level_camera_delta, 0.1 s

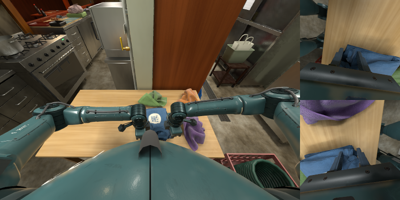R 117 545 235, 0 100 0, 11 0 -99, 41. L -46 545 225, 0 100 0, -10 0 100, 41. Base. Head 0 49. Camera 1408, 0 75 66, 100 0 0

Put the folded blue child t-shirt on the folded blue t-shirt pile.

R501502497499500500502 L500499498500500500502 B500500500 E500500
